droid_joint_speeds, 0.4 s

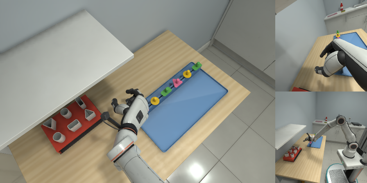R joints 18 30 109 88 -46 32, 710 -350 151, 76 -26 -60, -33 -94 -2, 30, tips 21 31 177, 22 103 178, 9 62 105, -14 57 94, -30 56 83. Torso joints 504. Base. Camera 464 -120 839, 26 -37 -89, -84 -55 -2

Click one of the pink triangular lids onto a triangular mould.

[0.12, 0.14, -0.26, 0.79, -0.44, -0.18, 0.78, 0.000, 0.000, 0.000, 0.000, 0.000, 0.000, 0.000, 0.000, 0.000, 0.000, 0.000, 0.000, -0.001, -0.001, 0.003, 0.000, 0.000, 0.000, 0.000]
